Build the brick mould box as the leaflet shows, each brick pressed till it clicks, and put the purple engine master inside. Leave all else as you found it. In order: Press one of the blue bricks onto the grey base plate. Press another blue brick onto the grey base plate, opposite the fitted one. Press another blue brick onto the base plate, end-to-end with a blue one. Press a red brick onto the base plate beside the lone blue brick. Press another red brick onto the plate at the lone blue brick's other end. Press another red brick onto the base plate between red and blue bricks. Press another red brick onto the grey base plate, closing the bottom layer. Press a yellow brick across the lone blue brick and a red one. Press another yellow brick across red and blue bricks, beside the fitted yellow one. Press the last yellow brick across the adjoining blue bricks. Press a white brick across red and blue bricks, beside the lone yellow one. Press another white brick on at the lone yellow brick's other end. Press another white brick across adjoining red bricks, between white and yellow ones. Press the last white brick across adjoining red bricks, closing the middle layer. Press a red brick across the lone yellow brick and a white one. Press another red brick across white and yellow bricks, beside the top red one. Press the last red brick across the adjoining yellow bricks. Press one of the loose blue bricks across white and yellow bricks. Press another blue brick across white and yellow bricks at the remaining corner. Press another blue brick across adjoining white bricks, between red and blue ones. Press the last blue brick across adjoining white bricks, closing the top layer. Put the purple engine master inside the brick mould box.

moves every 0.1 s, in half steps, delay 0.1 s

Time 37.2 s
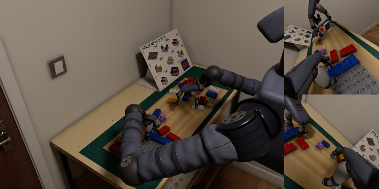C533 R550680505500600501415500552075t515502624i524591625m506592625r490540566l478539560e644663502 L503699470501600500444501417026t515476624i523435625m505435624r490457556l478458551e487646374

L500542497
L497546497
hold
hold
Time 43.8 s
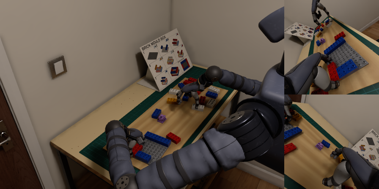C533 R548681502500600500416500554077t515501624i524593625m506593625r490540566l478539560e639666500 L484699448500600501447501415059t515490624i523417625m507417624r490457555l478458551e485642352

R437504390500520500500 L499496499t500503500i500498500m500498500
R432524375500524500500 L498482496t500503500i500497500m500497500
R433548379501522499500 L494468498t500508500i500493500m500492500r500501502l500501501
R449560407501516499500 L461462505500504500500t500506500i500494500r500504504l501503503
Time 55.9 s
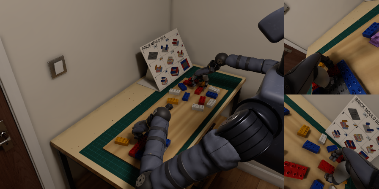C533 R577695571500600500416500554047t515516624i524578625m506578625r490540566l478539560e664641514 L492699463499600500583500444028t514477624i523433625m505434625r490457556l478458551e498661370

L501496499t500502500i500497500m500497500
L501486499t500503500i500496500m500496500
L503472497500500500500t500504500i500494500m500493500r500501502l500501501
L506464487497498495500t500503500r500503503l501502505
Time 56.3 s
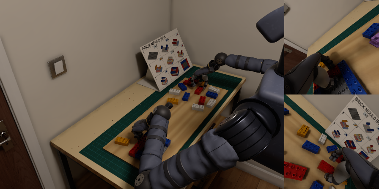C533 R577694571500600500416500554047t515516624i524578625m506578625r490540566l478539560e664641514 L493695463500600500583500445037t514480624i523428625m505428625r490458557l478459552e498661370

L511468478492496488500i501497500m501496500r500502506l500501503e487486499
L514486472491496486500m501499500r500501504l501501505
L514504472492496488500l501501504
L510516482495498490500t501500500r500500502
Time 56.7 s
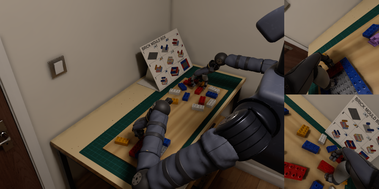C533 R577695571500600500416500554047t515516624i524578625m506578625r490540566l478539560e664641514 L496692457508600495584490447040t514481624i524426625m506426625r490460562l479460557e496659369

L502520494r500500502l500501502
L500524500r500500502
L501528499r500500502l500500501
L501534496m500497501r500500502
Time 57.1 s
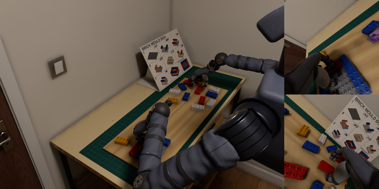C533 R578694570500600500416500554047t515516624i524578625m506578625r490540566l478539560e664640514 L496695457509599495585490448038t515481624i523428625m506429624r490460564l478461559e497660368

L501540496i501497501r500500502
L503540497m500495502
Li501495502
L504524496i501493502m500492502
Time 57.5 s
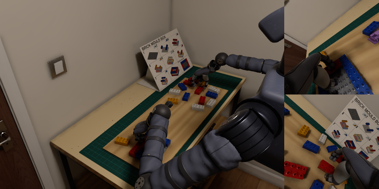C533 R578694570499600500416500554047t515516624i524578625m506578625r490540566l478539560e664641514 L495695457507600497585492448036t515481624i523430624m506430624r490460566l478461559e497661367

L504508496i501492503m500491503
L503494497i502493502
L500484497i502494502m500493502
L497486500
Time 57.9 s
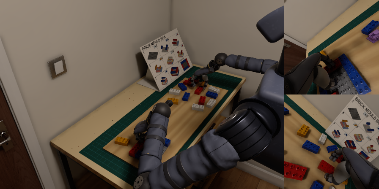C533 R577695571500600500416500554047t515516624i524578625m506578625r490540566l478539560e664641514 L496693456510599494584489448044t515481624i525423626m506422627r490460566l478461559e497660368

Li499502499m500501499
Li499504499m500504499
L500498500m500504499
R500504500t500505500i500496500m500496500 Lt500504500i500497499m500499499
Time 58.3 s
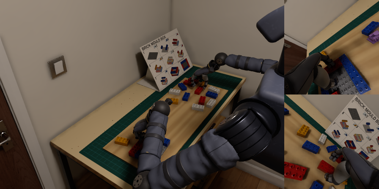C533 R577694571500600500416500554047t515516624i524578625m506578625r490540566l478539560e664641514 L496692456510599494584488448041t515481624i524425626m506425626r490460566l478461559e497660369

R500516500t500506500i500495500m500495500 L493500502500510500500i500497500
R501528499m500495500 L485500505501522501500
R501528499t500504500i500495500m500495500 L468500509503542503500m500499500e476472473
R499518499t500503500i500495500m500495500 L454500513504562504500e467460465
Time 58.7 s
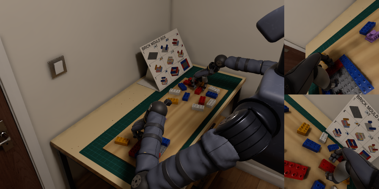C533 R578700571500600499416500554034t515522624i524572625m506571625r490540566l478539560e663642513 L491692458507599492570490429048t515485624i524422626m506422625r490460566l478461559e494657366

Rt500503500m500495500 L443500513506576505500
R500502500501500499500t500503500i500495500m500495500 L441500515507582504500
Rt500503500i500495500m500495500 L441500515507580501500
R500498500t500499500i500498500m500499500 L444500515508576499500e475458502
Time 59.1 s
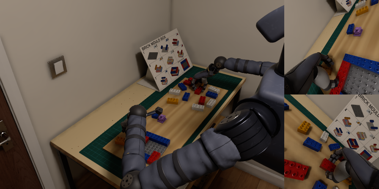C533 R577700571500600500416500554029t515523624i524567626m506567626r490540566l478539560e663643513 L480693461501600493525493403048t515485624i524422626m506422625r490460566l478461559e487648361

R497476495t501509498i500497499m500496498r500500499l501500499 L444500515508574499500
R494444486t502521494i499492497m499491496r500500497l501500497 L444500515508570499500
R486442471t503532489i498487496m499486494 L458504511508556499500
R476466455m499486494r500500497l501500497 L473508506506538500500
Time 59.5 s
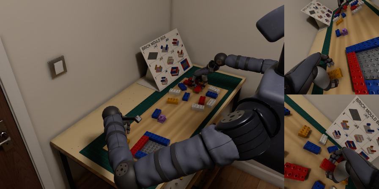C533 R576691567500600500416500554026t515525624i524567625m506566625r490540564l479539557e665640514 L469693464500600499475499403048t515485624i524422626m506422625r490460566l478461559e484642367

R465486434i498485496m500485494r500500497l501500498e503500500 L486510504503520500500
R455496418l500500498
R446500398r500500497l500500498
R438502383
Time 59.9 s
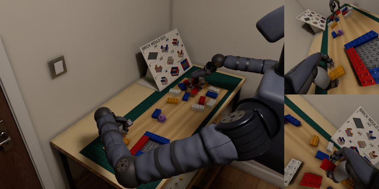C533 R566690550500600500416500554026t515526624i524566625m507566625r491540560l479539555e664642513 L467694465500600500467500406048t515485624i524422626m506422625r490460566l478461559e485643370

R433500374r500500497l500501498
R429500370
R427500368500498500500
R428500367r499501498l500501498
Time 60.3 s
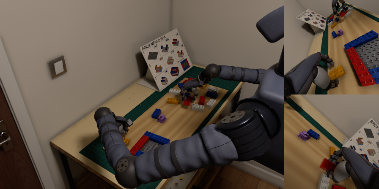C533 R549690518500600501415500553026t515526624i524566625m507566625r491540558l479540553e652654510 L467694465500600500467500406048t515485624i524422626m506422625r490460566l478461559e485643369

R428500367
R430500368
R430500368r500502499l500501499
R430500368e395538450
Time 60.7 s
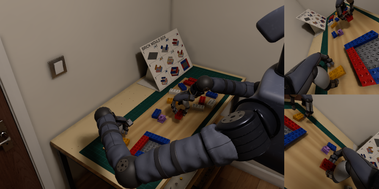C533 R534690489500600500415500553026t515526624i524566625m507566625r490542556l478542551e631666501 L467694465500600500467500406048t515485624i524422626m506422625r490460566l478461559e485643369

R429500370e395528444
R430500374e397522435
R438500383e410516436
R447500400499498501500
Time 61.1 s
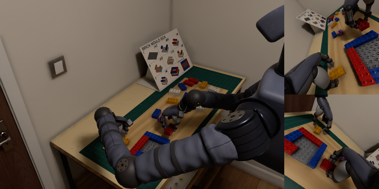C533 R521690465500600500415500553026t515526624i524566625m507566625r490543556l478542550e608671487 L467694465500600500467500406048t515485624i524422626m506422625r490460566l478461559e485643370

R457500419
R466502435
R476506455
R487512472
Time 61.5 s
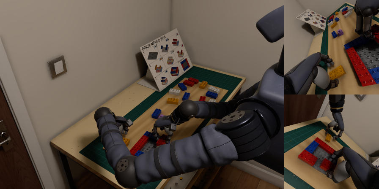C533 R512691450500600500415500553026t515526624i524566625m507566625r490543556l478542550e598671477 L467694465500600500467500406048t515485624i524422626m506422625r490460566l478461559e485643370

R494510486
hold
hold
R500508500507498495500
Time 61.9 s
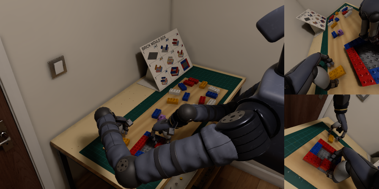C533 R512692449500600500415500553026t515526624i524566625m507566625r490543556l478542550e598672476 L467694465500600500467500406048t515485624i524422626m506422625r490460566l478461559e485643370

R497516500514498491500
R496514499
R497506497
R500506500493500505500
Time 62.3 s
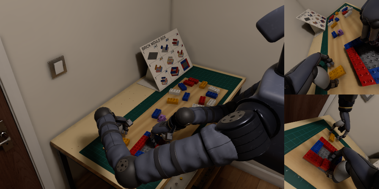C533 R511694449504600506415500552026t515526624i524566625m507566625r490543556l478542550e596671475 L467694465500600500467500406048t515485624i524422626m506422625r490460566l478461559e485643370

R504510504485500511500
R504514504488500508500
R502514504495500503500
R500512503
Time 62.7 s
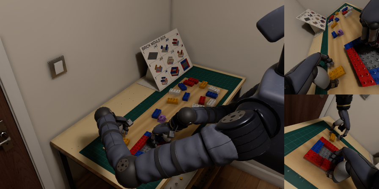C533 R512697449499600498414500552026t515526624i524566625m507566625r490543556l478542550e600673476 L467694465500600500467500406048t515485624i524422626m506422625r490460566l478461559e485643370

R500512500
hold
hold
hold
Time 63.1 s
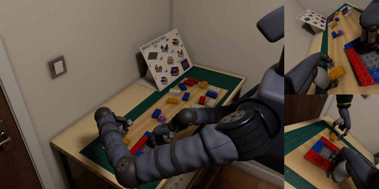C533 R511698449498600498415500552026t515526624i524566625m507566625r490543556l478542550e601673476 L467694465500600500467500406048t515485624i524422626m506422625r490460566l478461559e485643370

hold
R501520501e506500505
R501532501e510504504
R501538501499500499500e511506499
R501540501
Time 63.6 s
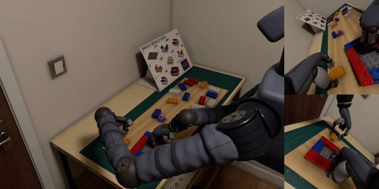C533 R511699449497600498414499552025t515525624i523566625m507566625r490543556l478542550e601673476 L467694464500600500467500406048t515485624i524422626m506422625r490460566l478461559e485643370

R503540500
R503544500
hold
hold
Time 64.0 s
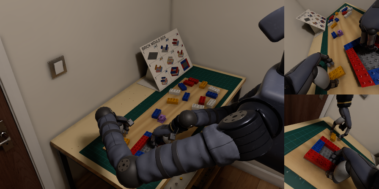C533 R511700449495600498415497552026t515524624i523564624m507564624r490543556l478542550e602674476 L468694464500600500467500406048t515485624i524422626m506422625r490460566l478461559e485643370

R504522501t502524493i499491497m499490496 L493520502t500496500i500505499m500504500
R506504500t501508498i500497499m500497499 L493534502500502500500t500495500i500506499
R503500500t500499500i499500500m500499500 L496532502i500505500m500504500
R503496500t500497500i500501500m500501500 L500516500t500496500i500504500m500504500
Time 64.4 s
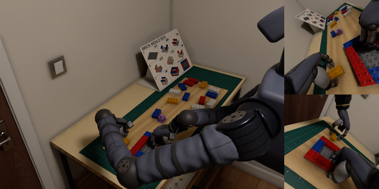C533 R511699449498600498414499552027t515523624i523566624m507566624r490543556l478542550e601674476 L467699465500600500466500406040t515481624i524427625m506425625r490460566l478461559e486645370

R504482498t500497500i500503500m500503500 Lt500497500i500504500m500504500
R503470500t500496500i500504500m500504500 Lt500497500i500505500m500504500
R505468507t500493500i500510500m500512500r500500503l500498504 Lt500497500i500504500m500504500
R508476518i500509501m499510501r500499503l500499503 L503496497t500497500i500504500m500504500
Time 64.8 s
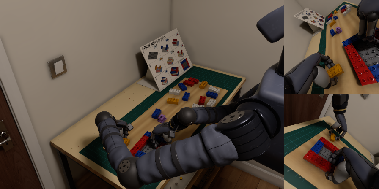C533 R512694450498600498414500552038t515518624i523571625m507571624r490543556l478541551e600673477 L467700464500600500466500406031t515478624i524432625m506431625r490460566l478461559e486645370

R518486534t500497501r500498507l501498506 L519466479499506499500t500496500i500502500m500504500
R528494549i501503500r500499503l501499503e531496538 L537436455500512500500t500501500i500499500m500505500
R541498566l500500502e547494550 L555442429500518500500t500495499i499503499m500502499
R547498582t500501500r500500502l500500502e561492554 L569470414499522499500t501483496i498509498m500507497r500500498l501500498
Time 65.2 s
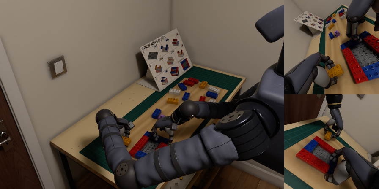C533 R516692458499600498414500552048t515515625i524578625m506578625r490541562l479539556e607672485 L472691458499600500461500408030t515478624i524433625m506434626r490460566l478461559e484642359

R557500601501500499500e579488559 L563494423499522499500t502470491i498514496m499511495r500500497
R565500619e592478565 L546508442499516499500t503469490i498514496m499513495l501500497
R571502630r500500502l500500502e605468566 L525510469499508499500t503469489i498516495m499514494r500500497
R575502636r500500502e608460562 Lr500500497l501500497
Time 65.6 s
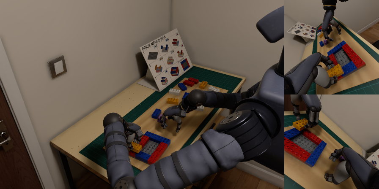C533 R529692481499600499414500552048t515516625i524578625m506578625r490541564l478539558e627667498 L484690443499600500449499414026t515475624i523434625m506434625r490460563l479461557e485641347

R576500637l501500501e609450554
R576500637501502499500r500499501e603442546 Lr500500497l500500498
R576500637 Lm500515494l500500498
R576500637
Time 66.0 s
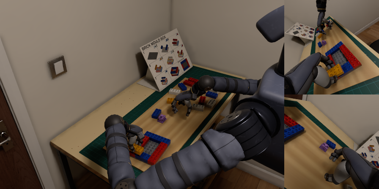C533 R548692515500600499415500552047t515516625i524578625m506578625r490540566l479539559e649655509 L484690443500600499448499414026t515474624i523434625m506434625r490460559l479461554e485640347

R578500638 Lr500499498l500499498
R578500638
R576498637
R575498636 Lr499499499l500499499
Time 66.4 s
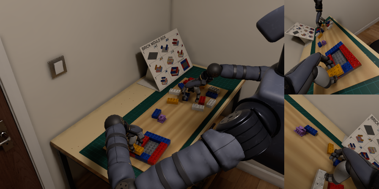C533 R565692545500600499415501552047t515516625i524578625m506578625r490540566l479539559e664642513 L484690443500600499448499414026t515474624i523434625m507434625r490459557l479460552e485641347

R571500630503500500500
R568500625
R562500608 Lr500499499l500499499
R551500590
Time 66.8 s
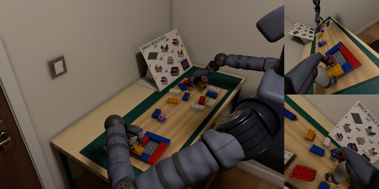C533 R580692573500600499415500552047t515516625i524578625m506578625r490540566l479539559e666637515 L484690443500600499448499414026t515474624i523434625m507434625r490458557l478459551e485641347

R541502571
R532502555
R521508537
R513512522
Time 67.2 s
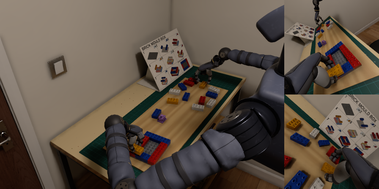C533 R587693585500600499415500552047t515516625i524578625m506578625r490540566l479539559e662637516 L484690443500600499448499414026t515474624i523434625m507434625r490458556l478458551e485641347

R505510510
hold
hold
hold
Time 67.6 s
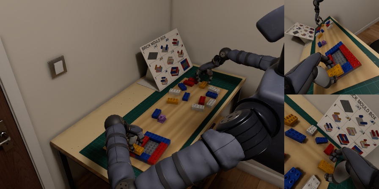C533 R588694587500600500415500552047t515516625i524578625m506578625r490540566l479539559e661638516 L484690443500600499448499414026t515474624i523434625m507434625r490458556l478458551e485641347

L501506501500498494500
L501512501495498490500
L501514501495498493500
L500510500
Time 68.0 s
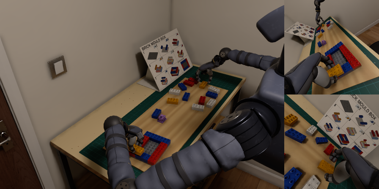C533 R588694586500600500415500552047t515516625i524578625m506578625r490540566l479539559e661638516 L485692443504600497449500414026t515474624i523434625m507434625r490458556l478458551e485642348

L501506499
hold
hold
L500516500
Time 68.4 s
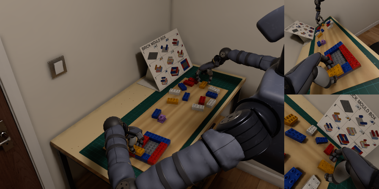C533 R588694586500600500415500552047t515516625i524578625m506578625r490540566l479539559e661638516 L485692443504600497450500414026t515474624i523434625m507434625r490458556l478458551e486642348

L500528500
R500500500 L500536497
L500538497
L500538497
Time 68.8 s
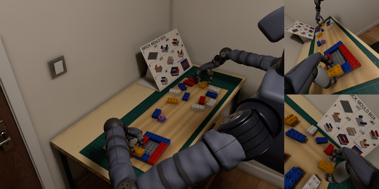C533 R588694586500600500415500552047t515516625i524578625m506578625r490540566l479539559e661638516 L485695443504600498450501414026t515475624i523435625m507435624r490458556l478458551e486643349

L500534497
hold
L498532496
hold
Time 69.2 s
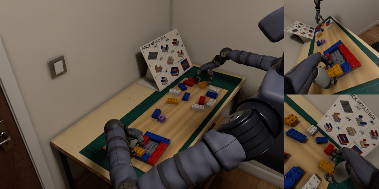C533 R588694586500600500415500552047t515516625i524578625m506578625r490540566l479539559e661638516 L485695443504600499449501414026t515477624i523436625m507436622r490458556l478458551e486643349

Lm499512497r500499500
R495504503t500505500i500496501m500496500 L498530496t502475493i499510497m499509498
R496518502m500495500 L498516496t501491498i500504499m500503499
R496530502t500505500i500495500m500495500 L498502496t500501500i500499500m500499500r500501500e496492496
R496528502t500505500i500494500m500495500 L498498496t500502500i500498500m500498500
R499516499500502500500t500505500i500494500m500495500 L500494497t500503500i500497500m500498500
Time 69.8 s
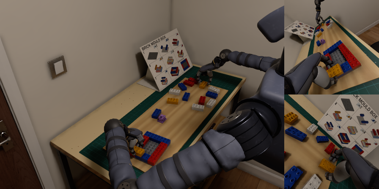C533 R588699587500600500415500552038t515520625i524573625m506573625r490540566l479539559e660640516 L485695443504600498449500414029t515478624i523434625m507434623r490458556l478458550e485642348

Rt500505500i500495500m500495500 L500482497t500504500i500497500m500497500
Rt500505500i500494500m500495500 L496466496500498500500t500505500i500492500m500492501r500501504l501502502
Rt500501500i500494500m500495500 L478446489500490500500t500503500m500492502r500501503l501502505
R500496500t501508498i499496499m500497499 L453434480501478501500t500501500m500495502r500501507l500501504
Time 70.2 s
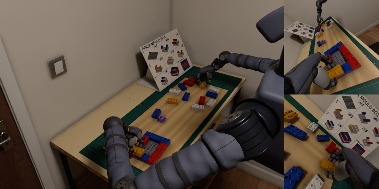C533 R588700586500600500415500553029t515524625i524568626m506568626r490540566l479539559e660640516 L484690442504600497451500413039t515482624i523428625m507428624r490459558l478459552e484639347

R497464495500498500500t502520494i498492497m500493497r500501498l500500498 L421450465503460503500l500501506
R492432485500494500500t503532489i498488496m499489495r500500497 L396478448502446504500t500499500
R483434471500492500500t503532488i498485495m499486494r500500497l500500497 L383494442502440504500r500500502l501501504
R476458457500488500500i498483495m499485494r500500497 L383498445500442506500r500500502
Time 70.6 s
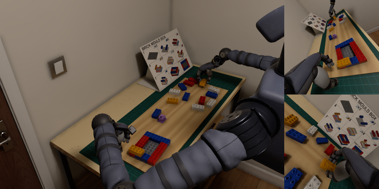C533 R586689583500600500414500550026t515527624i524567626m506567625r490540563l479539557e663636516 L462681432502600500487500401042t515482624i523425625m507425625r490460564l479461559e485633336

R467482444500482500500r500500497l501501498e514488499 L410500457499454504500r500500502e503478473
R459496432500480500500r500500497l501501498 L440500474500470503500e500484484
R450502415500476500500r500500497l501501498 L471500488500486503500
R442502400499470499500
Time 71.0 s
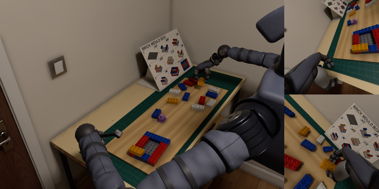C533 R579687571500600501408500539025t515527624i524567626m506567625r490540560l479540555e666635516 L448681426500600500512500401042t515482624i523425625m507425625r490460566l479461560e485630332

R434500385499466499500r500501497l500500498
R426500375499462501500
R423500370499460501500
R423500367500460500500r499501499l500501499
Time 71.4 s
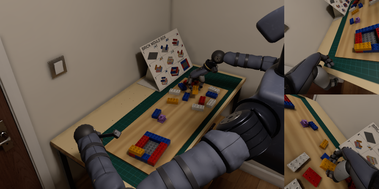C533 R564687545500600500401500513025t515527624i524567626m506567625r491541557l479541552e661640516 L447681425500600500512500401042t515482624i523425625m507425625r490460566l479461560e485629332

R423500367500462500500
R423500367497462500500
R423500367497460500500r500501499l500501499
R423500367500460500500
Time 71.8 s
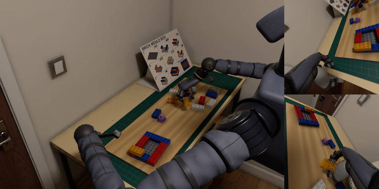C533 R547687516500600500401500484025t515527624i524567626m506567625r490542557l478542552e646648515 L448681425500600500512500401042t515482624i523425625m507425625r490460566l479461560e485629332

R423500367500460500500
R423500367499460501500
R421500369499462501500
R424498368500462500500
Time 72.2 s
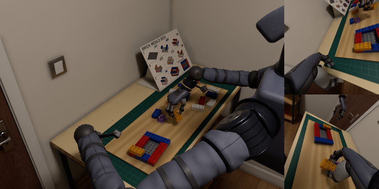C533 R530687487500600500411500455025t515527624i524567626m506567625r490542556l478542551e624655511 L448681425500600500512500401042t515482624i523425625m507425625r490460566l479461560e485629332

R424498368500462500500
R426500373499462501500
R433500382499464501500
R438500395499468501500 L500500500
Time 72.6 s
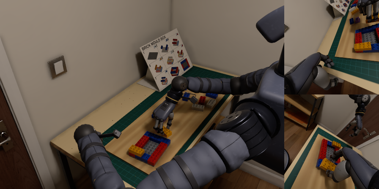C533 R513687459500600500428500431025t515527624i524567626m506567625r490542556l478542551e599656500 L447681425500600500512500401042t515482624i523425625m507425625r490460566l479461560e485629332

R446498410499474501500
R456498423500478500500
R465500440500482500500
R475500453499486501500
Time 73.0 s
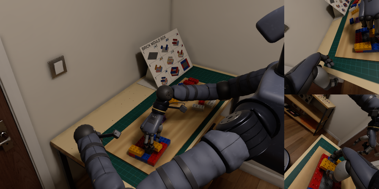C533 R502687440501600500443501418025t515527624i524567626m506567625r490542556l478542551e584653489 L447681425500600500512500401042t515482624i523425625m507425625r490460566l479461560e485630332

R483498468500492503500
R490500481500496503500
Rt502530489r500501500
hold
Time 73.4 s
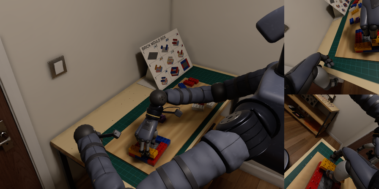C533 R499687433500600500447500415025t515527624i524567626m506567625r490542556l478542551e580653486 L447681425500600500512500401042t515482624i523425625m507425625r490460566l479461560e485630332

R500498500
hold
hold
hold
R501510501
